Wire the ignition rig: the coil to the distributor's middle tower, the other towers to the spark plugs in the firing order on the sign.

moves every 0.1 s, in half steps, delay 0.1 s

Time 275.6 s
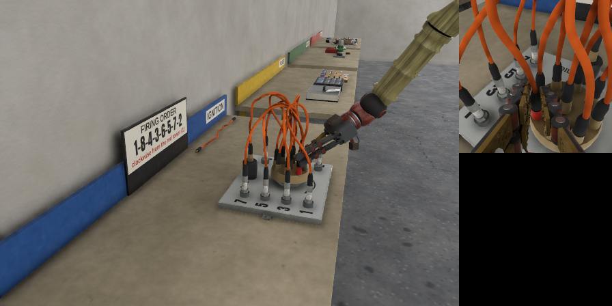C522 R560615525419553475472502596013e661496496

hold
hold
hold
hold
hold
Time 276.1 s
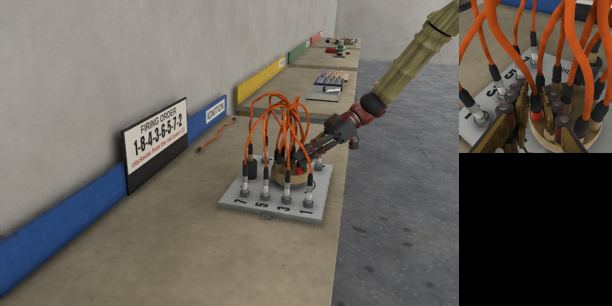C522 R560614525419553475472502596022e661496496

hold
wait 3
R504498499
hold
hold
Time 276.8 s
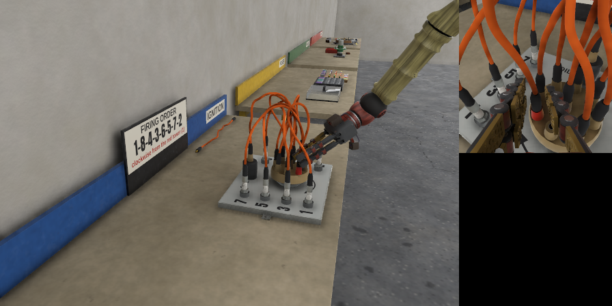C522 R560614525419553475472502596027e661496496

hold
R521488504
R545478511
R569466521
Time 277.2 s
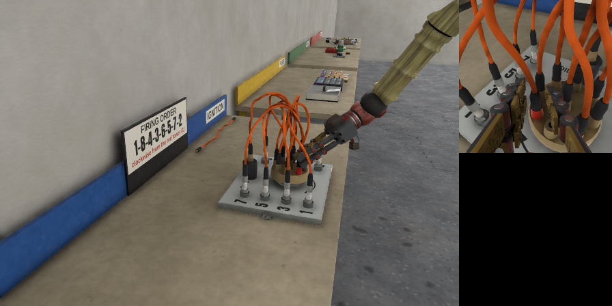C522 R561614526419553475472502596027e662495496

R580454525502500498500
R567428531503502485500
R542404535507504472500
R513388536509506462500
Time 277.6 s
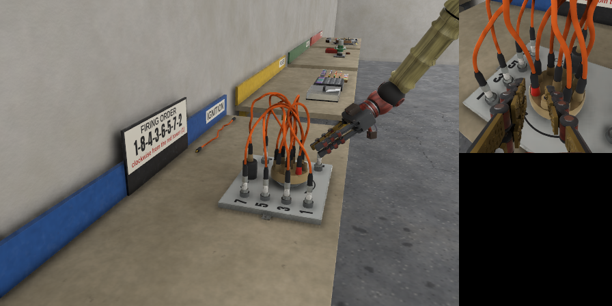C522 R576605531420556477473502596027e671485495

R494384534510506457500
R484380534511506455500
R482378534511508453500
R484378534511512451500
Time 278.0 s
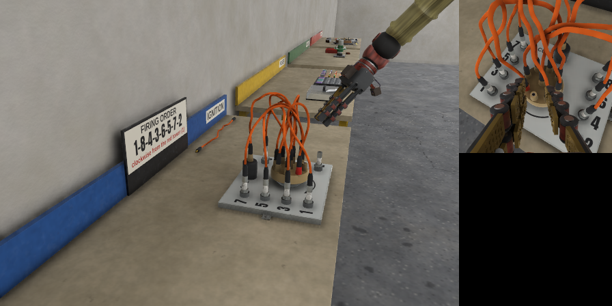C522 R576582538438577485479503598027e672461489

R484380532511516453500
R487386525509524455500
R487396519506536458500
R485426505502548469500
